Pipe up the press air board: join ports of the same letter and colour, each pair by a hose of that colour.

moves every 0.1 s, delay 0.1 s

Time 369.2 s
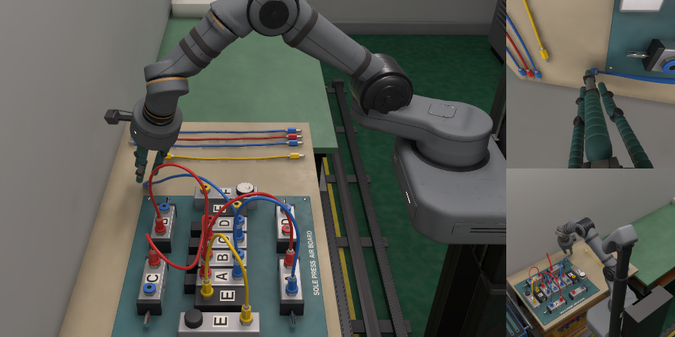C536 R441699521474592530561540432032e507597504

R501513501500502500500
R500512501
R499510501500500500468
R499506501
hold
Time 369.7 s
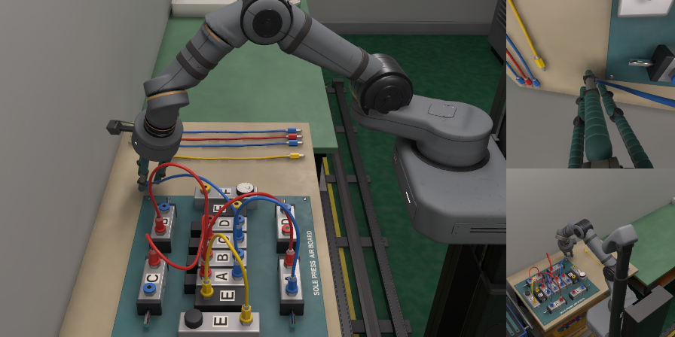C536 R441706522475591531559540430028e505601504

R500501501
R499501501
R499501501
hold
R500498500
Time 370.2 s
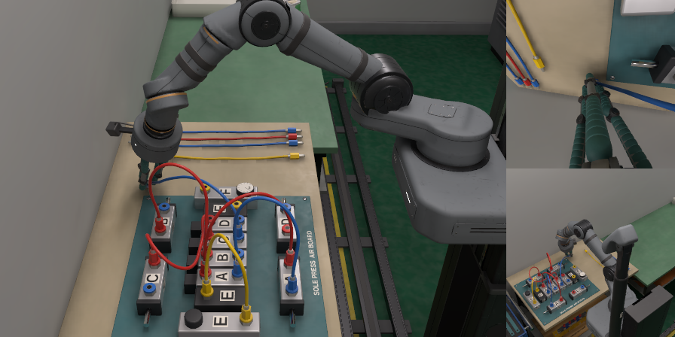C536 R441706522475591531559540430018e505601505

R501494499
R502488497
R502483495
R501480495
R501480496500501500500
